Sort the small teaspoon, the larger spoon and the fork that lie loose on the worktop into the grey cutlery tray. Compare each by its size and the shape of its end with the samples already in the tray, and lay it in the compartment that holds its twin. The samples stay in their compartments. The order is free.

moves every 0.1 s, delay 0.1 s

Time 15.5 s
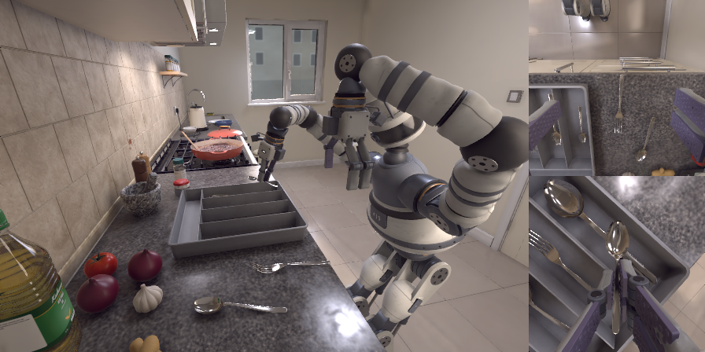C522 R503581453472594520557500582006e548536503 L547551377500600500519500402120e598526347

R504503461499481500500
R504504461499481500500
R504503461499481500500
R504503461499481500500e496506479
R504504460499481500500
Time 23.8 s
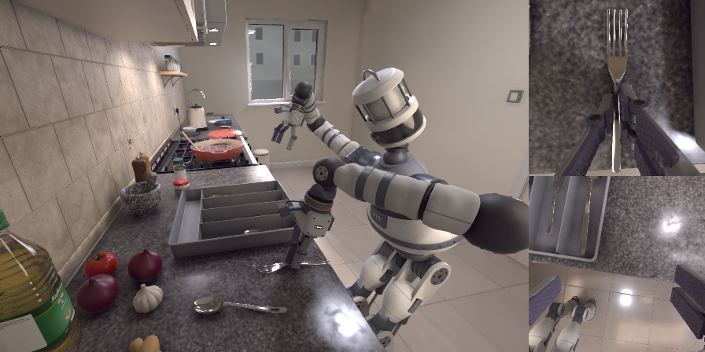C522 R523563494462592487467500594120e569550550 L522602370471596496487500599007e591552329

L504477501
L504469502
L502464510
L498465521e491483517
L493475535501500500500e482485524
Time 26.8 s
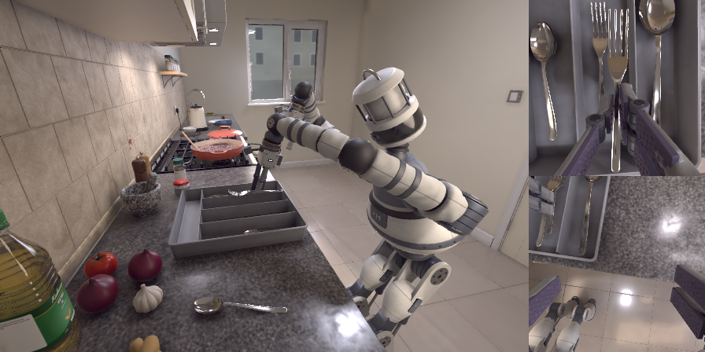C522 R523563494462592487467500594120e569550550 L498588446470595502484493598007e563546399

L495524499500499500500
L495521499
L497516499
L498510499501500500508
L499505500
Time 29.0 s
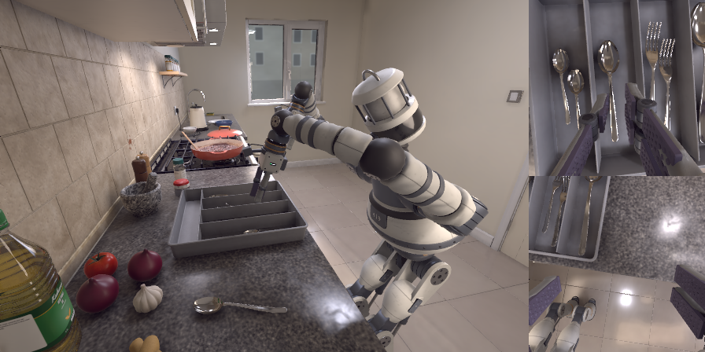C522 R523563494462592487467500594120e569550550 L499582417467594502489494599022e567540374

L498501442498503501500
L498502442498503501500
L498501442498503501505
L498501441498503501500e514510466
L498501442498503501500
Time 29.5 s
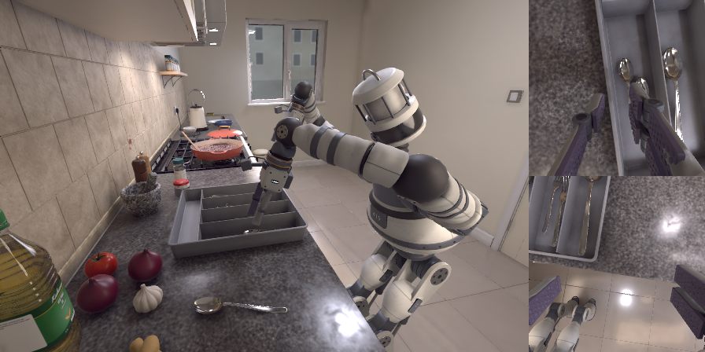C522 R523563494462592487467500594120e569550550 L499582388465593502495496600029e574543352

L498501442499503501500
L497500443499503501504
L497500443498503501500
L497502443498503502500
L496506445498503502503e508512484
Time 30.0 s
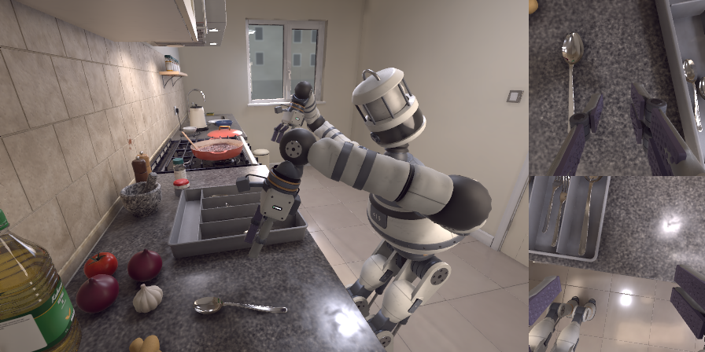C522 R523563494462592487467500594120e569550550 L499582358463593502501498600033e582548339

L494512451498503501500e503516488
L490521468
L488527485
L489526496499500501500
L492519500
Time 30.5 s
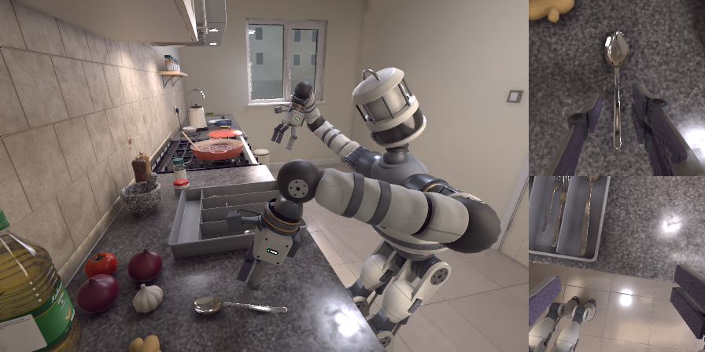C522 R523563494462592487467500594120e569550550 L496590340462592502504499600036e583555334

L495511502
hold
hold
hold
L500504500500500500489
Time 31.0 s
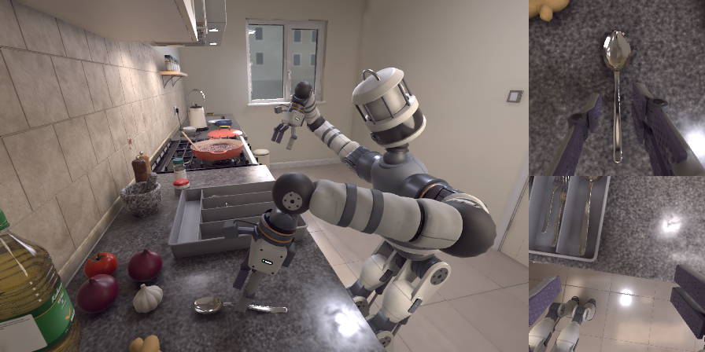C522 R523563494462592487467500594120e569550550 L494595340461592502505500600036e582557334

L499509500
L498512500
L497512501
L498510501
L499507501500500500476
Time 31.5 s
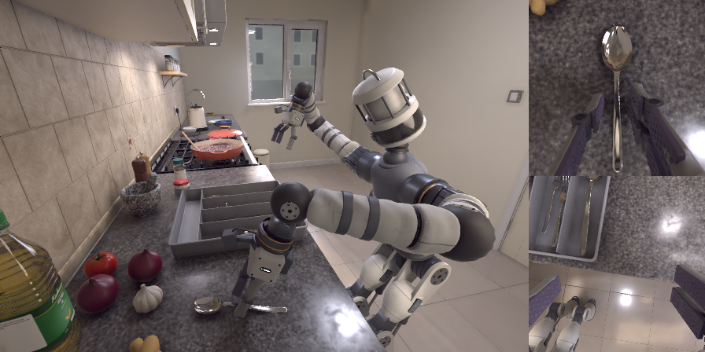C522 R523563494462592487467500594120e569550550 L493600340461592502505500600025e581559333

L499505500
L500503500
L500503500
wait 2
L501496500
L502488499
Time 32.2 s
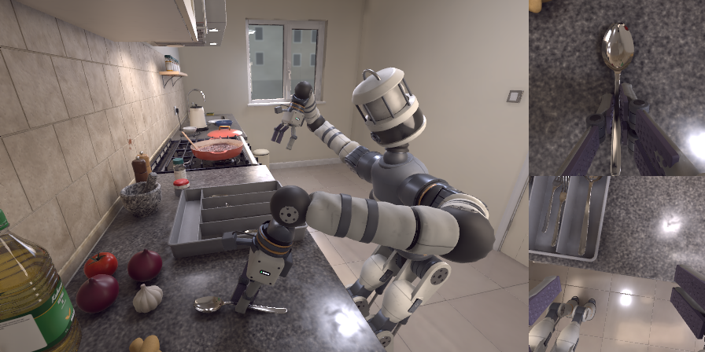C522 R523563494462592487467500594120e569550550 L492601341461592502504500600007e581559333

L503476499
L505468502
L507464511500499500500
L507465523500497500500e500484509
L507475537500495500500e498486510
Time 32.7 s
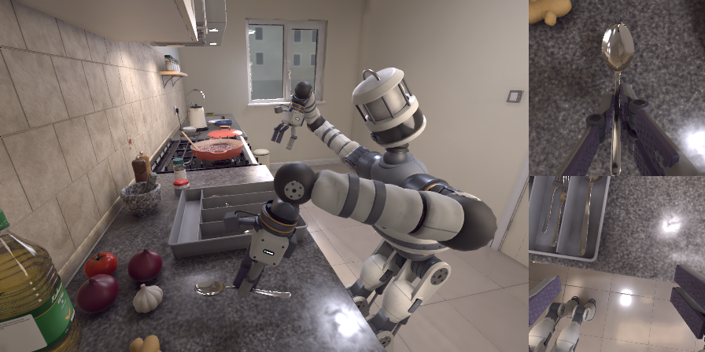C522 R523563494462592487467500594120e569550550 L495590342461592502504500600007e582554335

L506487548500494500500e495488512
L505495553500494500500e494489514
L505496554500494500500e490489518
L505497553501494500500
L505497554501494500500
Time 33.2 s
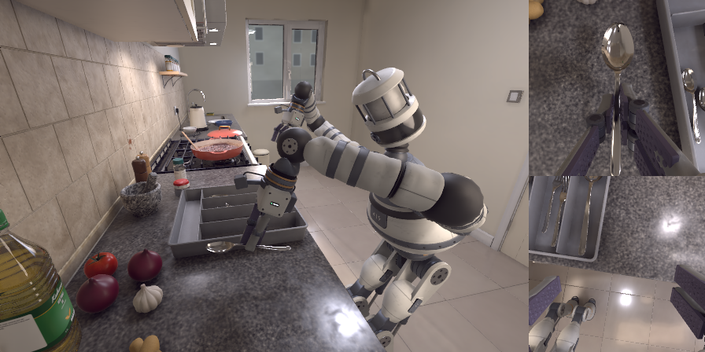C522 R523563494462592487467500594120e569550550 L497582365461592497494501600007e579547342

L506500553501494499500
L506502554500494499500
L505504553500494500500e487493531
L505505553501494500500e487496532
L505506552501494500500e488497534
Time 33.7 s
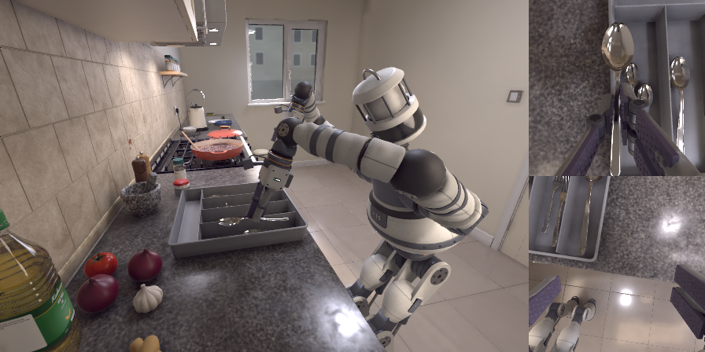C522 R523563494462592487467500594120e569550550 L499582393462592492482501598007e573541356

L505505549501495500500
L504504543500496501500
L503503536500496501500
L503503528501497500500
L502502520501498500500
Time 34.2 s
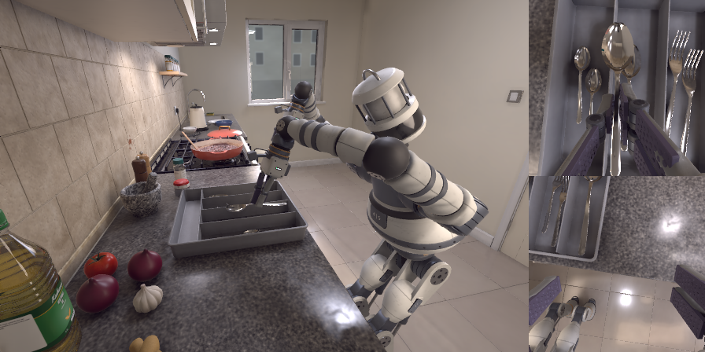C522 R523563494462592487467500594120e569550550 L500585417462592489473501596007e568539374

L501501511
hold
hold
hold
L498509499
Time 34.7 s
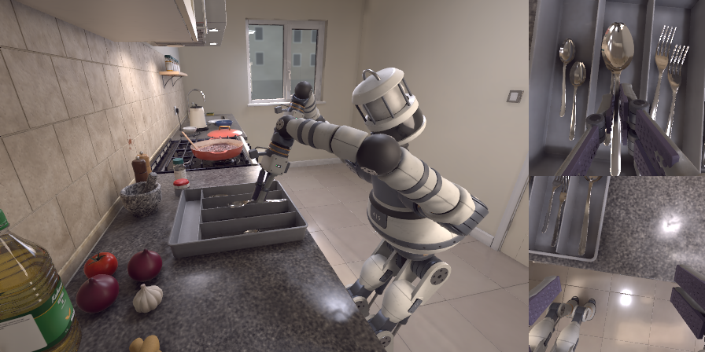C522 R523563494462592487467500594120e569550550 L501585422463592489471500596007e567539378

L496518499
L494525498e492513496
L494526498500499500500
L495523498
L497516499500500500508
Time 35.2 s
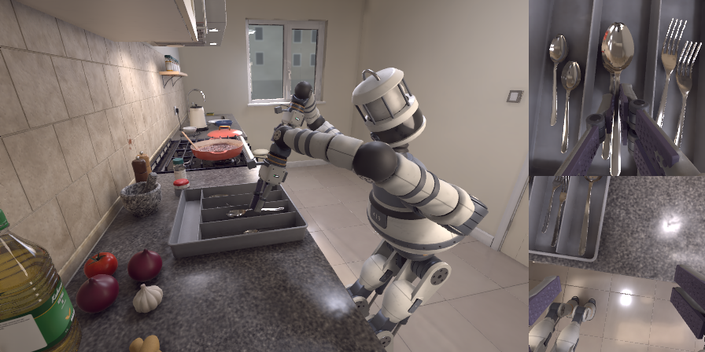C522 R523563494462592487467500594120e569550550 L499594422463592489471500596007e564543377

L499508499
hold
hold
hold
hold
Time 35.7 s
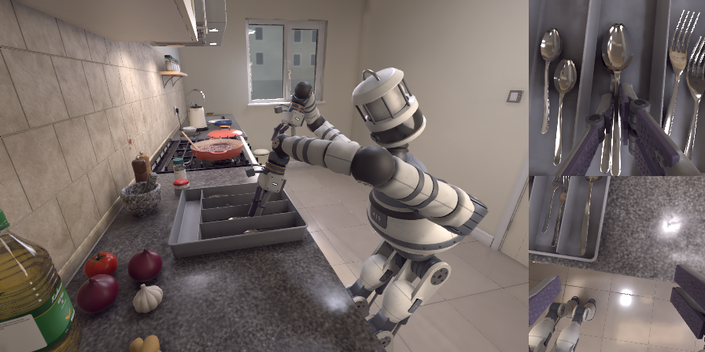C522 R523563494462592487467500594120e569550550 L498598421463592489471500596014e564545377

hold
hold
L501490501
L504480501
L507469501
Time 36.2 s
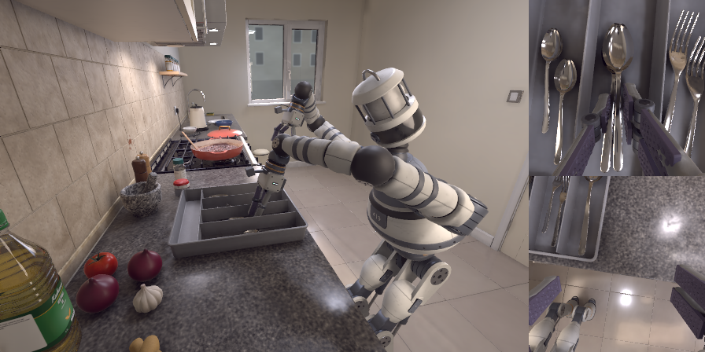C522 R523563494462592487467500594120e569550550 L498598421463592489471500596015e564544377

L511463500500500500516
L518459494e513482493
L527459487500500500536e517481483
L534464481e520481475
L537470478500499499540
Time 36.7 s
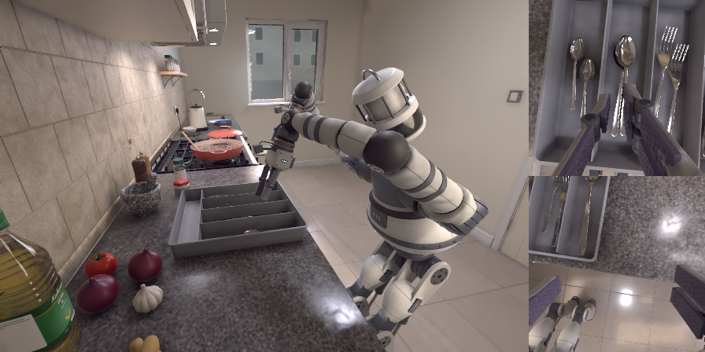C522 R523563494462592487467500594120e569550550 L506579419462592489471500596021e570536374

L534475479500499499523
L528481481499500499511
L522485485499500499500
L516489490
L509494495
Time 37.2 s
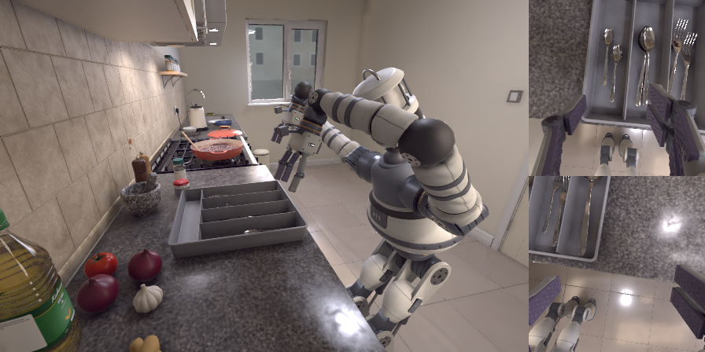C522 R523563494462592487467500594120e569550550 L522566410462592489471500596072e581529362

hold
hold
hold
hold
hold
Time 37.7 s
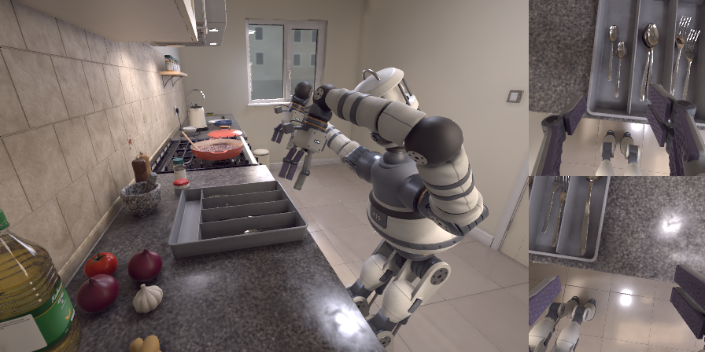C522 R523563494462592487467500594120e569550550 L524565409463592488471500596072e583528361

hold
hold
hold
hold
hold
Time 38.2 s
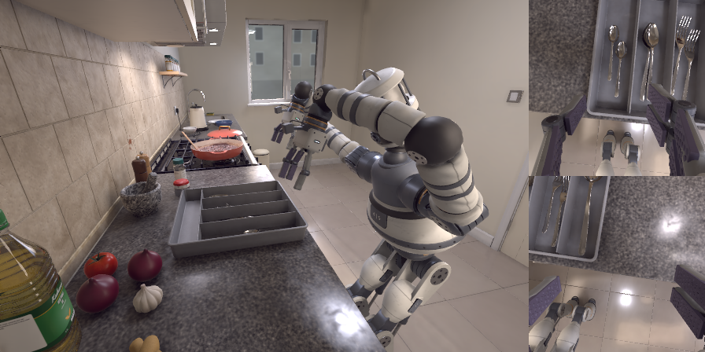C522 R523563494462592487467500594120e569550550 L524565409463592488471500596072e582528361

hold
hold
hold
hold
hold
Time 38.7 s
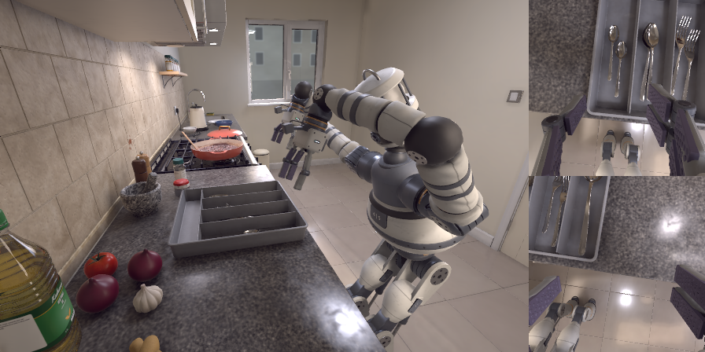C522 R523563494462592487467500594120e569550550 L524565409463592488471500596072e582528361

done
